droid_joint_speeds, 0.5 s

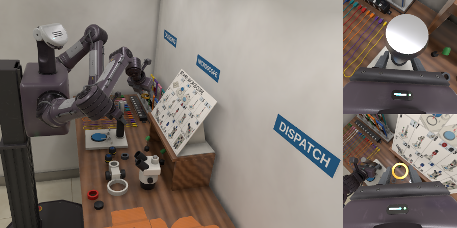R joints 137 52 -98 115 -66 23 -59, 487 -93 386, 43 44 -79, 72 -70 0, 47. L joints 139 -4 -129 132 -65 -2 63, 412 115 132, 53 32 -78, 51 -86 -1, 60. Torso joints 653. Base. Camera 133 -1339 942, 33 83 -45, 94 -31 11

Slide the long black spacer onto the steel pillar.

[-0.01, -0.01, 0.00, 0.00, 0.01, 0.00, 0.01, 0.71, 0.34, 0.68, 0.08, -0.16, -0.04, 0.54, -1.02, 0.62, -0.001, 0.000, 0.000, 0.000]
